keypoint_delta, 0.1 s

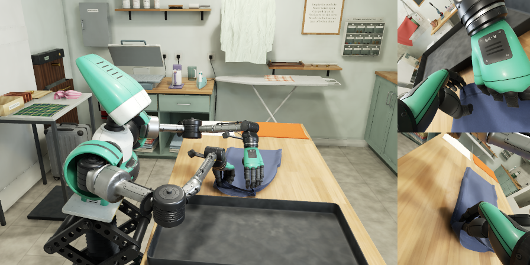R 88 708 1209, 2 100 3, 38 -3 92, 0, tips 15 50 123, 22 62 126, 4 60 126, -13 54 122, -28 56 109. L 200 679 1185, 0 100 5, -3 -5 100, 48, tips 15 -15 124, 21 -78 125, 4 -79 125, -13 -79 122, -27 -81 109. Base. Camera 879, 0 37 93, 100 0 0

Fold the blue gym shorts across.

R500500500t504528484i499481493m501490495r500500500l500500500 L495518499503501504497501495t500500500i500499500m500500501r500500500l500500500 B500500500
